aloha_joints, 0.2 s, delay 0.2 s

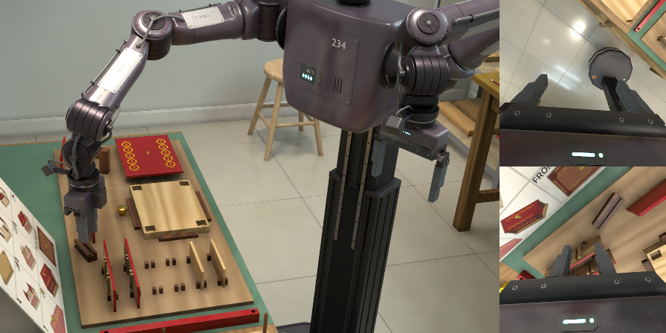R joints 88 25 -117 52 -66 17 3, 611 -257 117, -1 3 -100, -89 -45 0, 36. L joints 7 136 5 122 -72 44 129, 361 365 424, 0 0 -100, 0 -100 0, 110. Torso joints 842. Base. Camera 1466 938 1103, -67 -57 -48, -67 74 6
[0.120, 2.369, 0.090, 2.133, -1.248, 0.773, 2.252, 1.00, 1.539, 0.444, -2.037, 0.913, -1.157, 0.290, 0.061, 0.33, 0.842, 0.000, 0.000, 0.000]

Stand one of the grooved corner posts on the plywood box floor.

[0.121, 2.368, 0.089, 2.133, -1.249, 0.773, 2.251, 1.00, 1.434, 0.712, -1.827, 0.972, -1.137, 0.386, 0.333, 0.30, 0.841, 0.000, 0.000, 0.000]
